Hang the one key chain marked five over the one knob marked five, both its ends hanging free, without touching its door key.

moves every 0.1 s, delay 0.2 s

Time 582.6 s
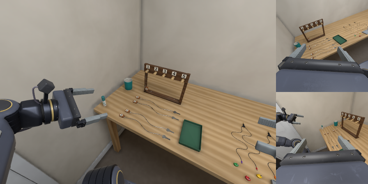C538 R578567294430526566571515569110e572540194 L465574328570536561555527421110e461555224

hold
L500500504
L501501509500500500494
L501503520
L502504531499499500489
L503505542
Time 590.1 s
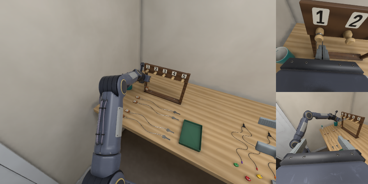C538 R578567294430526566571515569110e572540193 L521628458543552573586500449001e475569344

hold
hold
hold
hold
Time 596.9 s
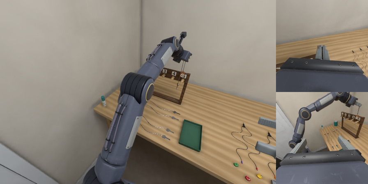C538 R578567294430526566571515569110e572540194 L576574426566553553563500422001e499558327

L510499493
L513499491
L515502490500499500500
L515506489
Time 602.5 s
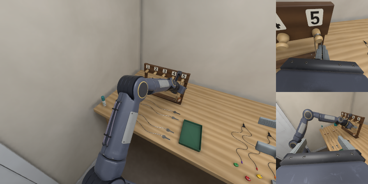C538 R578567294430526566571515569110e572540193 L581628420565553554564500423001e495564336

hold
hold
hold
hold
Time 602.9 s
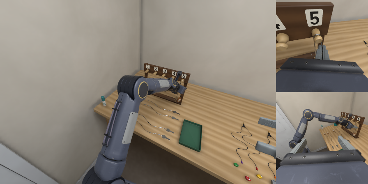C538 R578567294430526566571515569110e572540193 L582628420565553554564500423008e495564336

L498498499
L495496496
L489491491500500500507
L481485485
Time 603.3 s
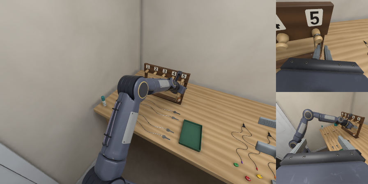C538 R578567294430526566571515569110e572540193 L581627420565553554564500423013e494563335

L475479479500501500525
L469475475
L466472472500500500536
L465471471
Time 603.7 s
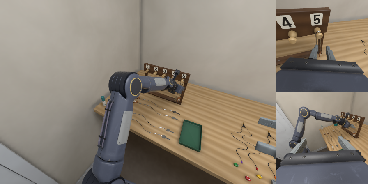C538 R578567294430526566571515569110e572540193 L573620413566553554563500422042e484554329

L469474474500500501520
L478483482
L487489489499500500500
L494495495
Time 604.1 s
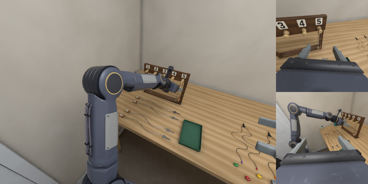C538 R578567294430526566571515569110e572540194 L560610403565553554563501423079e474546319

L498499498
hold
hold
hold
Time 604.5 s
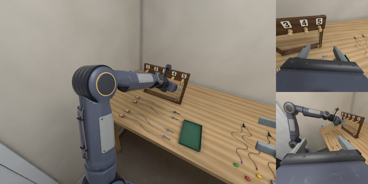C538 R578567294430526566571515569110e572540194 L557608400565553554563500423079e471544315

hold
hold
hold
hold
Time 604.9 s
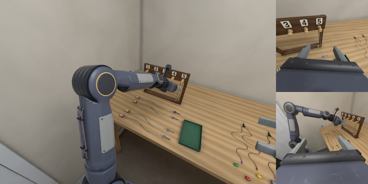C538 R578567294430526566571515569110e572540194 L557608400565553554563500423079e471544315

hold
hold
hold
hold
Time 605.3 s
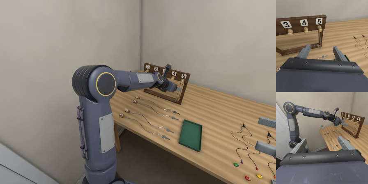C538 R578567294430526566571515569110e572540194 L557608400565553554563500423079e471544315

hold
hold
hold
hold
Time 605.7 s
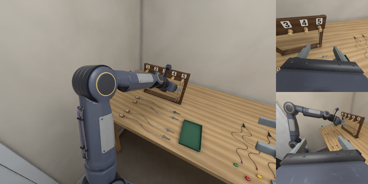C538 R578567294430526566571515569110e572540194 L557608400565553554563500423079e471544315

hold
hold
hold
hold
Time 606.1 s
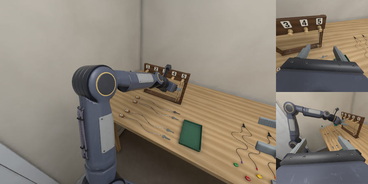C538 R578567294430526566571515569110e572540194 L557608400565553554563500423079e471544315

done
